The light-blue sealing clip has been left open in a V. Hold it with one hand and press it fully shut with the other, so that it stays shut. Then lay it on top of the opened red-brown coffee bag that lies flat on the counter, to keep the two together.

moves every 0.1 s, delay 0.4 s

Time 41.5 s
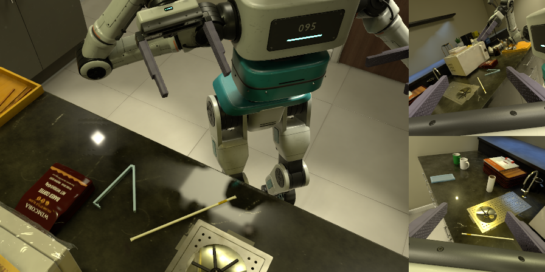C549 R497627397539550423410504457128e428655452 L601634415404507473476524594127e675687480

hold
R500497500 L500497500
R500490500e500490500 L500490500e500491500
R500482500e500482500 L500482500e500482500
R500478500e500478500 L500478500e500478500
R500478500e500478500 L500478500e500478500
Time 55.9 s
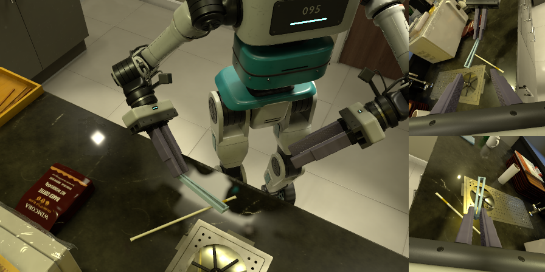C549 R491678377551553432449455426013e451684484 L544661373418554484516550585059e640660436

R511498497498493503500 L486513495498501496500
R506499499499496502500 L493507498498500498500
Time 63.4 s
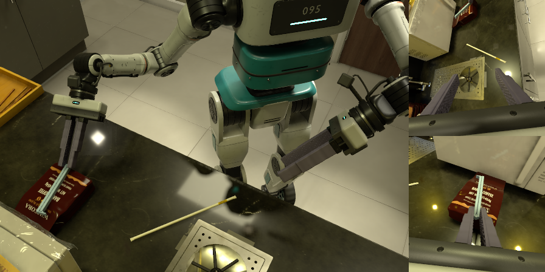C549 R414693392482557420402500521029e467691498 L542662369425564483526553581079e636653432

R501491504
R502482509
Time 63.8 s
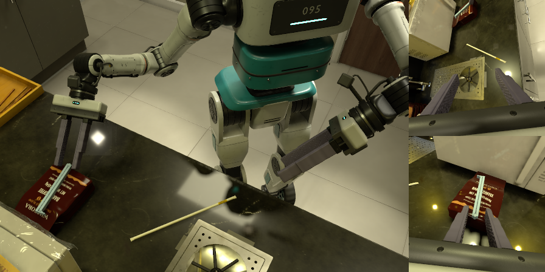C549 R414693392482557420402500521057e467691498 L542662369425564483526553581079e636653432

R505463522
R505465522
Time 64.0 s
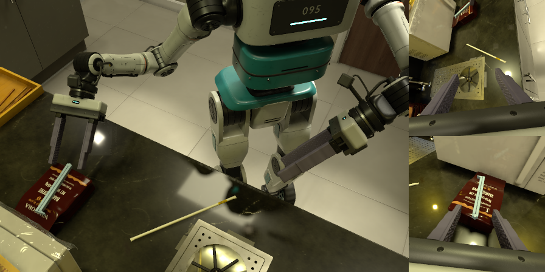C549 R414690394482557420402500521070e466690499 L542662369425564483526553581079e636653432

R505472518
R503480513
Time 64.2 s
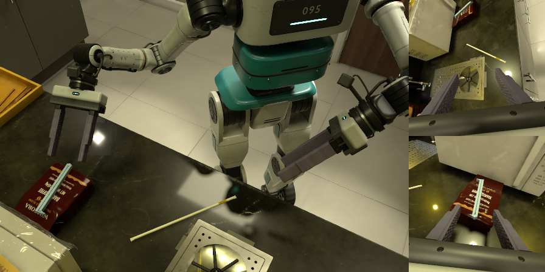C549 R415681398482557420402500521070e463688501 L542662369425564483526553581079e636653432

R501490507
R500497502
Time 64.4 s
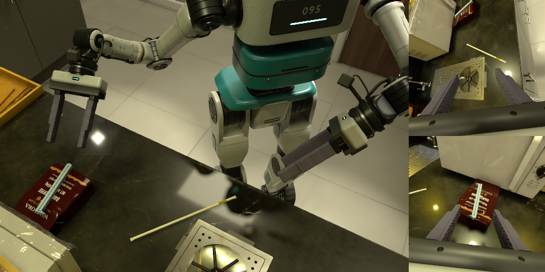C549 R416675402482557420402500522070e461685503 L542662369425564483526553581079e636653432

hold
hold
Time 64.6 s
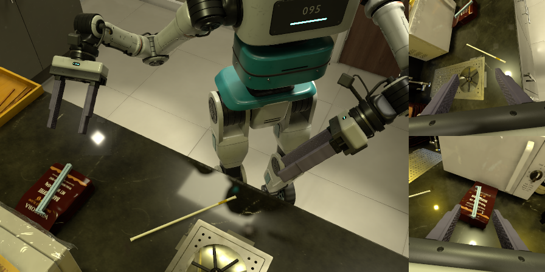C549 R417669406482557420402500522070e460683504 L542662369425564483526553581079e636653432

hold
hold
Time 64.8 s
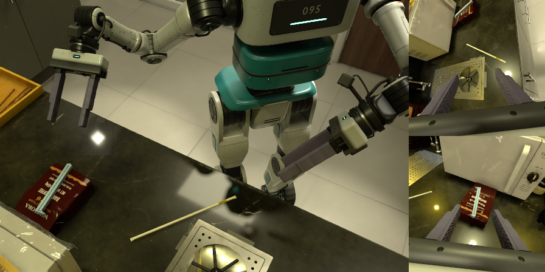C549 R417668407482557420402500521070e459683504 L542662369425564483526553581079e636653432

hold
hold
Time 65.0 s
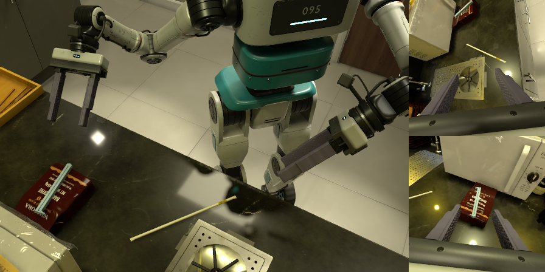C549 R417668407482557420402500521070e459683504 L542662369425564483526553581079e636653432

hold
hold
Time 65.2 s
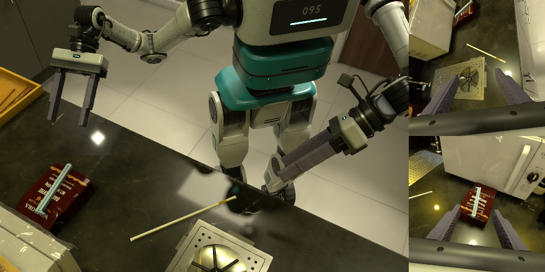C549 R417668407482557420402500521070e459683504 L542662369425564483526553581079e636653432

hold
hold
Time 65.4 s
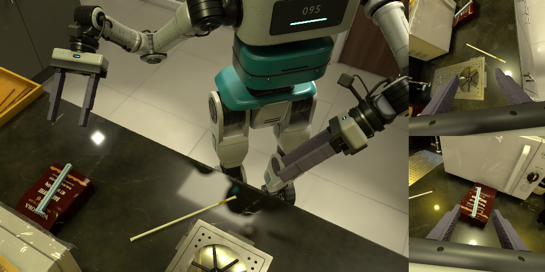C549 R417668407482557420402500521070e459683504 L542662369425564483526553581079e636653432

hold
hold
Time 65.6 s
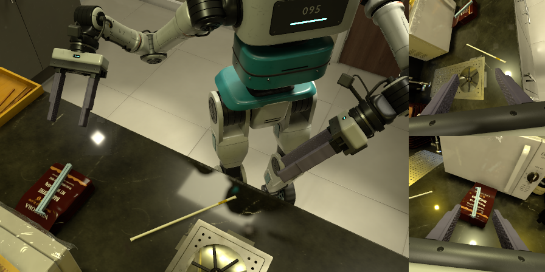C549 R417668407482557420402500521070e459683504 L542662369425564483526553581079e636653432

done
